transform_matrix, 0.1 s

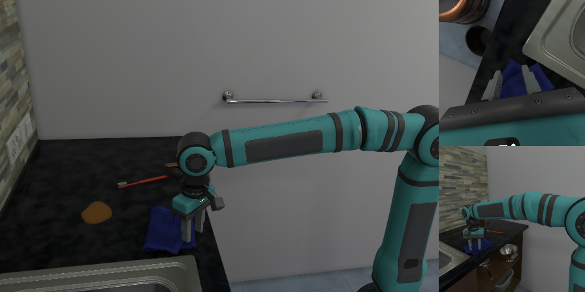R 521 369 48, 0 0 -100, 2 100 0, 40. Camera 79 965 657, 48 -76 -44, -82 -57 7
matrix: -1.000 0.021 -0.002 0.521 0.021 1.000 -0.001 0.369 0.001 -0.001 -1.000 0.048; gripper: 0.040

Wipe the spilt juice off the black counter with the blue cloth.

matrix: -1.000 0.021 -0.002 0.523 0.021 1.000 -0.001 0.369 0.001 -0.001 -1.000 0.025
